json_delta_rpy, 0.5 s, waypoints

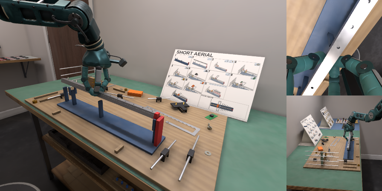R 418 -383 124, -16 1 -99, -99 0 16, 8, tips 0 -25 151, 5 3 151, -5 3 151. Base. Camera 110 -785 315, 78 49 -38, 55 -83 5

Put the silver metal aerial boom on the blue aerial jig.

{"arm": {"position": {"x": -3.8, "y": 0.8, "z": -9.7}, "rotation": {"roll": -0.1, "pitch": -11.4, "yaw": -0.1}, "grip": 0.14, "thumb": {"thumb_x": 0.0, "thumb_y": 24.6, "thumb_z": -12.2}, "index": {"index_x": -29.0, "index_y": -16.4, "index_z": -25.7}, "middle": {"middle_x": 28.9, "middle_y": -16.4, "middle_z": -26.8}}, "base": {"forward": 0.1, "left": 0.0, "turn_left": 0.0}}
